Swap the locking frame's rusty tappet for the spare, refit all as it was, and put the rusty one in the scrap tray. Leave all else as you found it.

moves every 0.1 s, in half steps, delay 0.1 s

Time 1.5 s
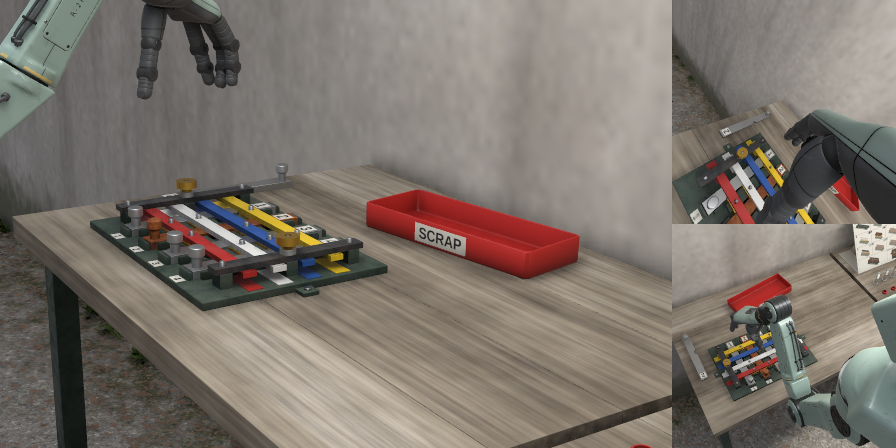C517 R446568643500600500559500580115t519487648i527625649m505626650r484626645e382575588

hold
R500494500
R500480500e500482500
R500464500e500464500
R500454500e503456501
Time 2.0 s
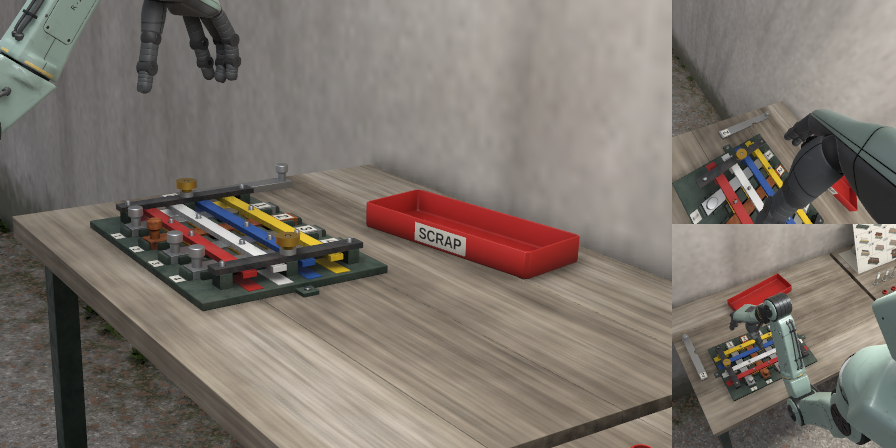C517 R446563643500600500559500580115t519487648i527625649m505626650r484626645e383571589

R499452498e505456502
R500454500e503458501
R500464500e497460499
R500478500e490468495
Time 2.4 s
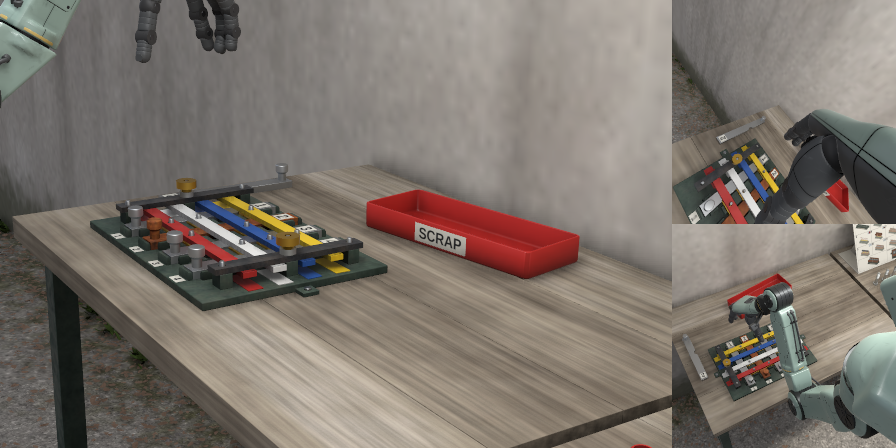C517 R446553643500600500559500580115t519487648i527625649m505626650r484626645e383561589

hold
hold
hold
hold
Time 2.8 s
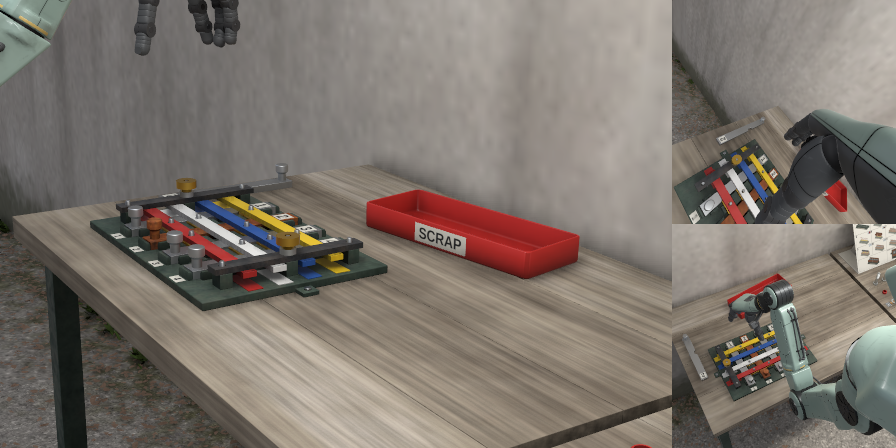C517 R446553643500600500559500580115t519487648i527625649m505626650r484626645e382559588

hold
B501500498
B504500489
B510500474
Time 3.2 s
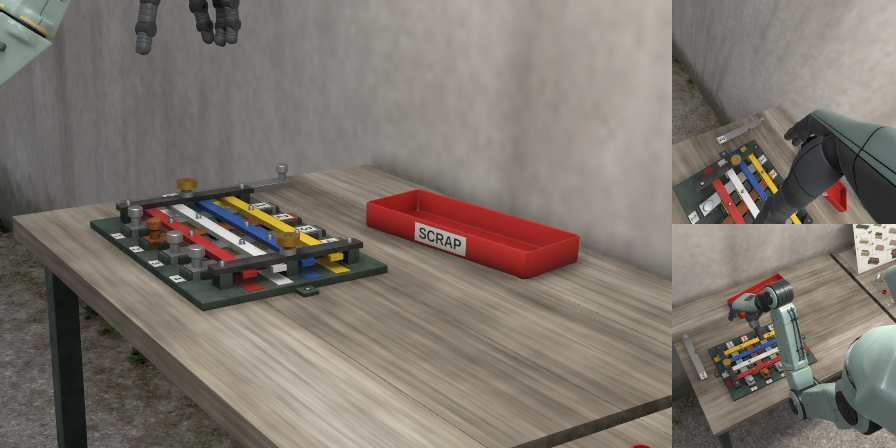C517 R447552642500600500560500580115t519487648i527625649m505626650r484626645e383559588

R503500501 B515499460
B519499452
R506502498 B521499449
R501500497 B520499450
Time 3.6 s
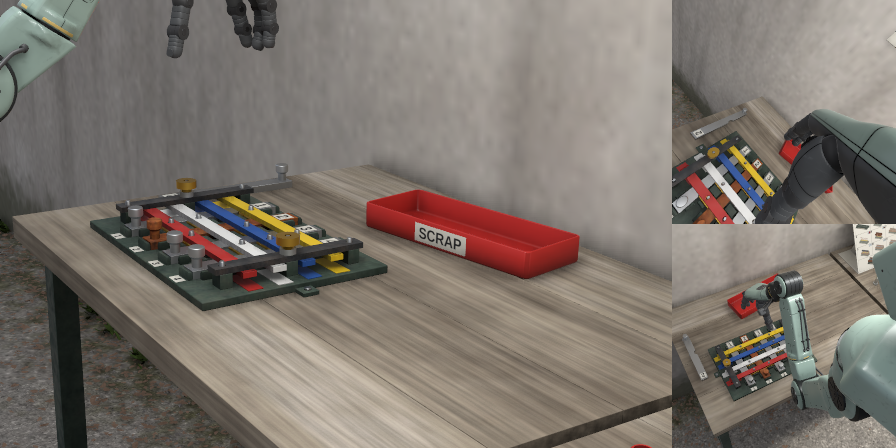C517 R465553631500600500571500571115t519487648i527625649m505626650r484626645e393559586

B517499455
B513499465
B509500479
R498498501 B503500492
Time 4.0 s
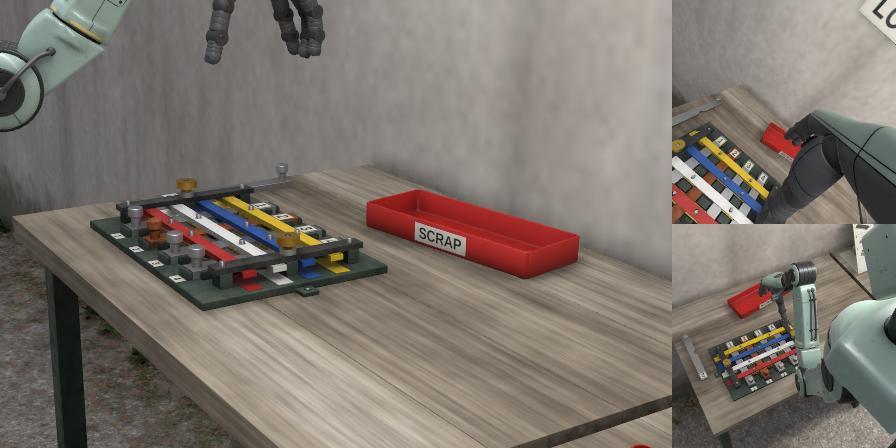C517 R476553620500600500578500562115t519487648i527625649m505626650r484626645e401559584

R497498503
hold
hold
hold
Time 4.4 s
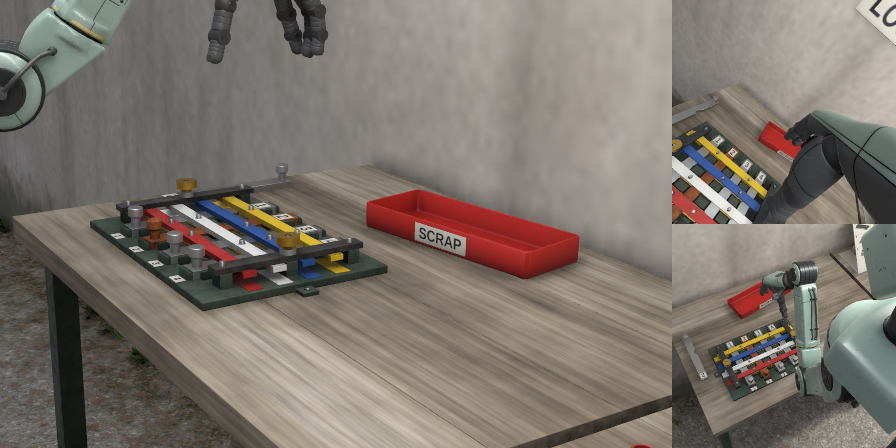C517 R476552620500600500578500562115t519487648i527625649m505626650r484626645e401559584

hold
hold
hold
hold
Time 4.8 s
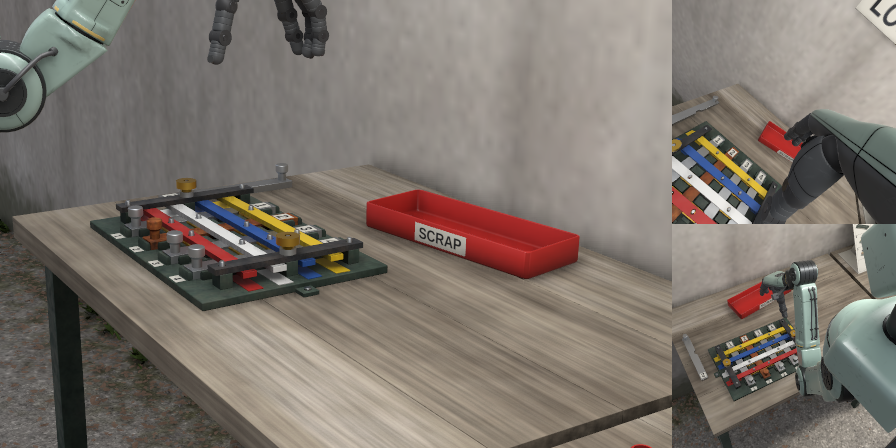C517 R476552620500600500578500562115t519487648i527625649m505626650r484626645e401559584

hold
Ri501500500m501500500r500485501
Ri502500500m502500500r500454492
Ri503500500m502500500r502429461
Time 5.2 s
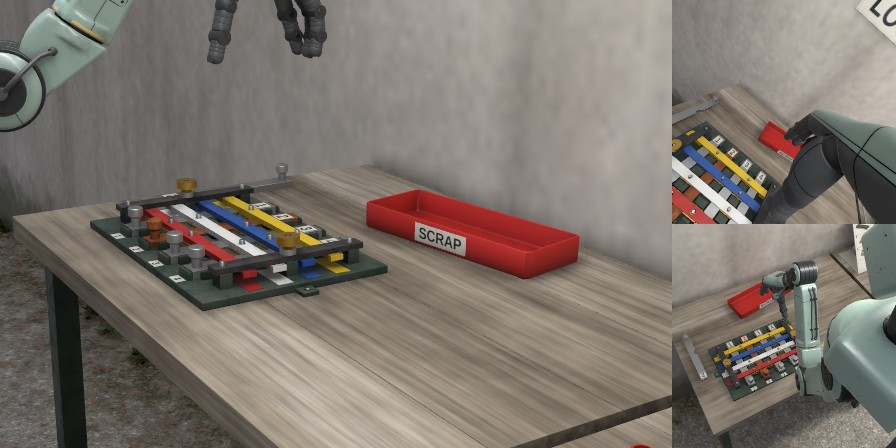C517 R476552620500600500578500562115t519487648i528625649m506626650r484604645e401559584

Rm502500500r503443442
Rr503475451
hold
Rr500499492
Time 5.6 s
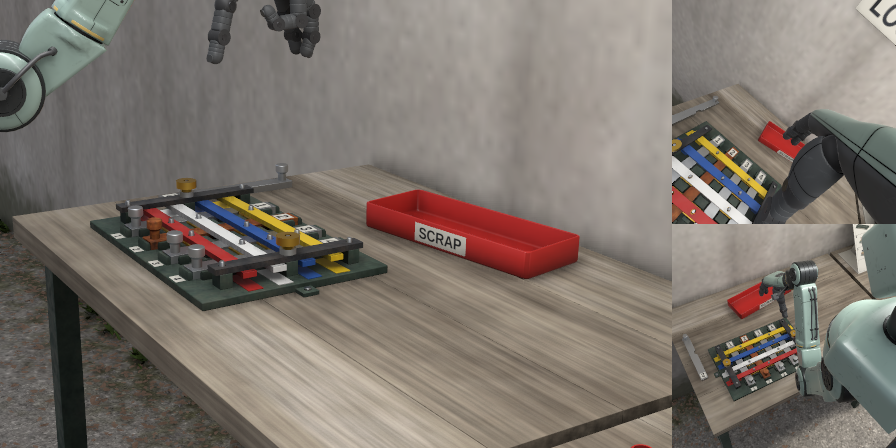C517 R476552620500600500578500562115t519487647i530625649m508626650r487548585e401559584

Rr500500495
R500502500
Rr500501498e490494497
Re483486496
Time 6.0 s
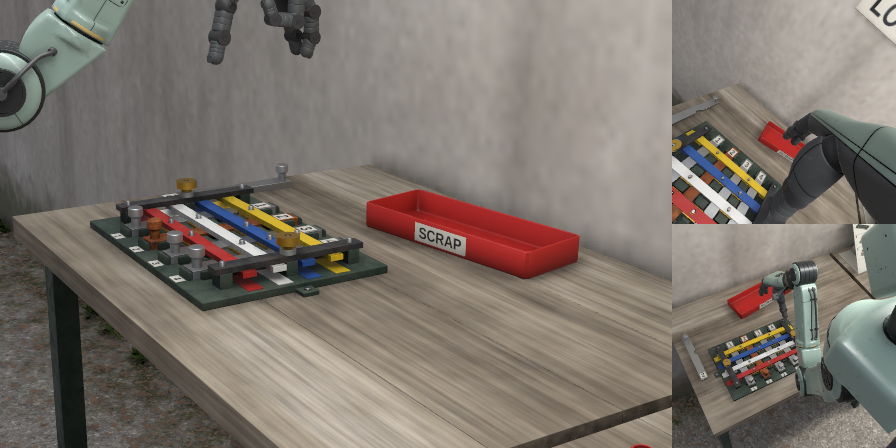C517 R476553620500600500578500562115t519487647i530625649m508626650r487548580e400559584

Re479482495
Re476480494
Re474476495
Re474474495
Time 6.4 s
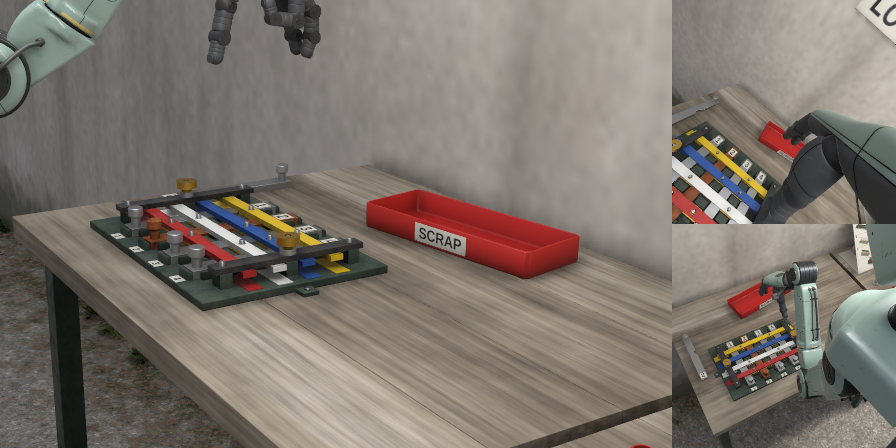C517 R476552620500600500578500562115t519487647i530625649m508626650r487548580e395554583

Re478478494
R500498500e483482496
Re488486498
hold
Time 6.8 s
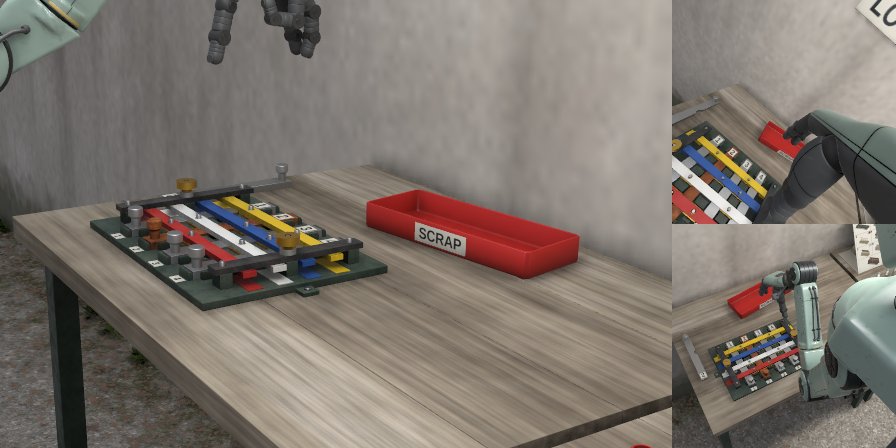C517 R476552620500600500578500562115t519487647i530625649m508626650r487548580e392550582

hold
hold
hold
R507504502t500502501i500495501m500498500
R516510502500502500500t500506501i500492501m500494500
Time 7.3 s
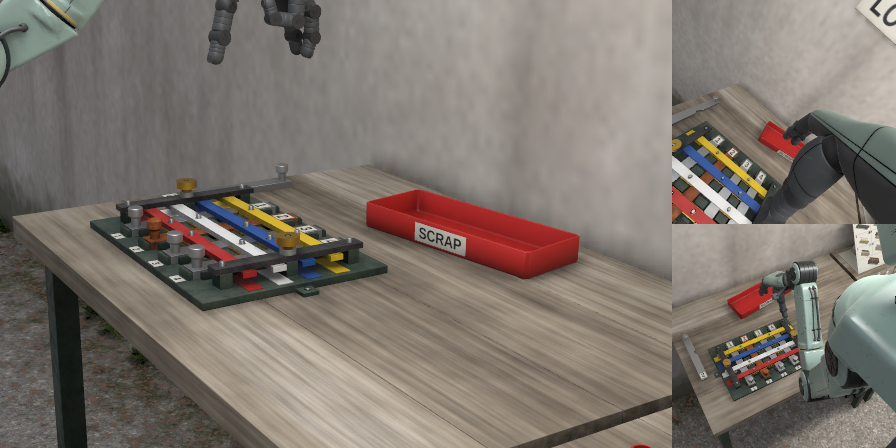C517 R476553620500600500578500562115t519487647i530625649m508626650r487548580e392549582

R527516504t500509501i500490500m500491500
R535520506500504500500t500511501i500490500m500490500
R538524504500506500500i500490500m500490500
R536526505500508500500t500506500i500490500m500490500
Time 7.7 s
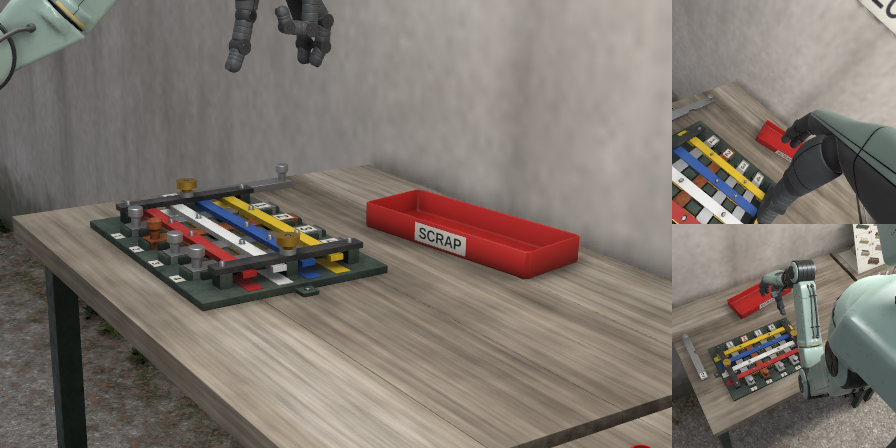C517 R483557621499600500580501560096t520497649i530611650m508615650r487548580e394548583

R536524503499508498500t500503498i500490500m500489500
R533524502501510497500t500503498i500490500m500489500
R529524502501512497500t500506500i500490500m500489500
R528524500499512498500t500509500i500489500m500489500
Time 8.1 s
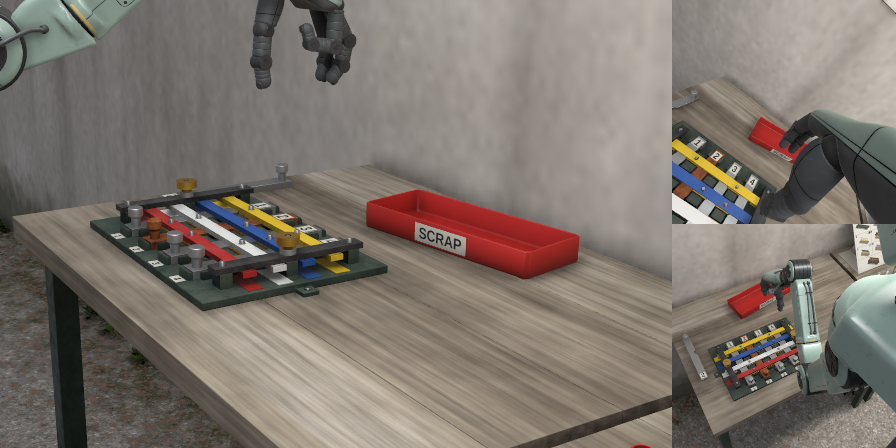C517 R491562622499600500584500554076t520504649i530598650m508601650r487548580e396548583

R525524499500512500500t500510500i500495500m500489500
R523526498500514500500t500511500i500495500m500495500
R523526498499516498500t500511500i500496500m500495500
R520524496499518498500t500511500
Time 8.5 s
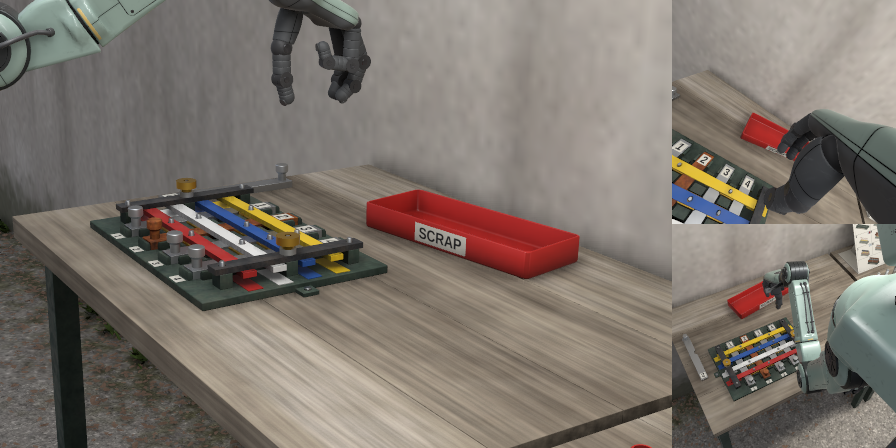C517 R496568622499600500589501545053t520516649i530589650m508589650r487548580e397547584

R516524496499520498500t500508499i500494499m500494499r500500499
R513526495499520498500t500499500i501500500m500499500r500500499
R512524493502520499500t499500500m500501500r499500500
R512524491500522500500t500501500r500500501
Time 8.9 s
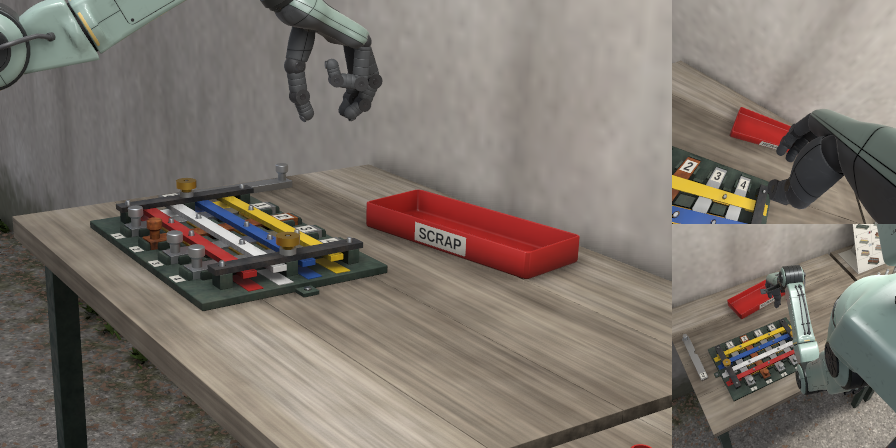C517 R500574621500600500595501531043t520523649i531585650m508585650r487548579e396547585

R509526490499524498500i500501500
R505526490499524498500
R502526488500526500500
R502524488500528500500
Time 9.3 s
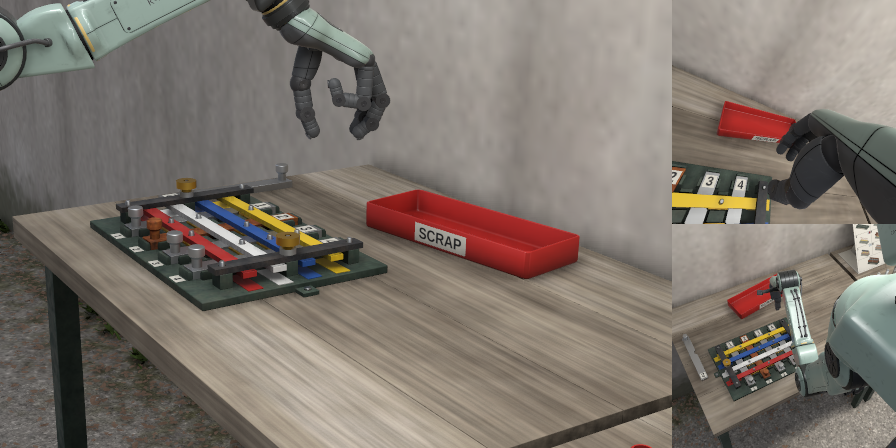C517 R502580618500600500599500513042t520525648i531587650m508587650r487548580e394548585

R501524487499528498500
R499524486499530498500
R494524485500532500500
R492526484500532500500
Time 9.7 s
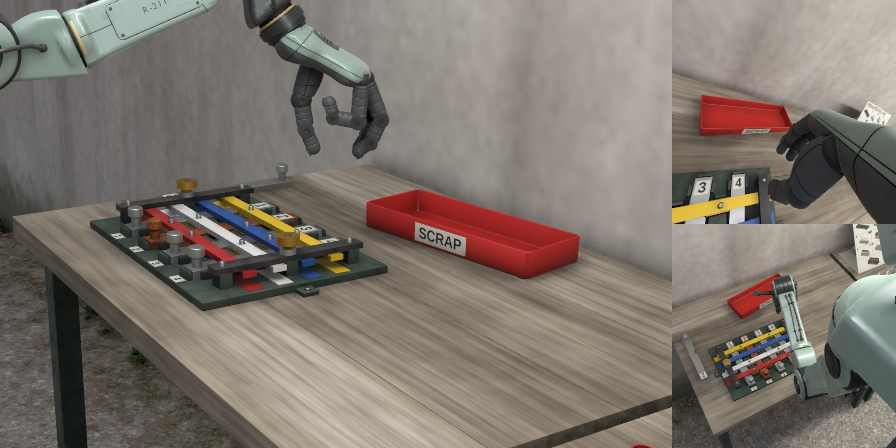C517 R502585615500600500600500490042t520525648i531587650m508587650r487548580e392549586

R491526482498534501500
R489526483498534501500
R489524483500536500500
R486524480500538500500
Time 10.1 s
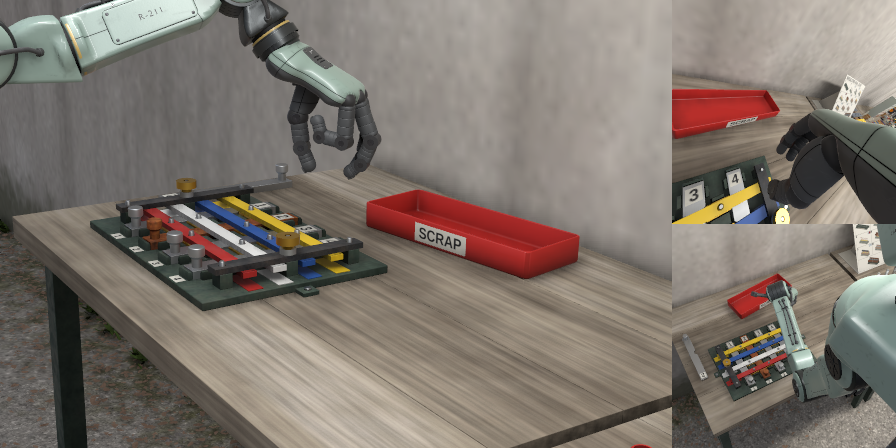C517 R500591611500600500594500465042t520525648i531587650m508587650r487548580e391549587

R483524479500538500500
R481524479498536501500
R481524479498536501500
R481522479500538500500
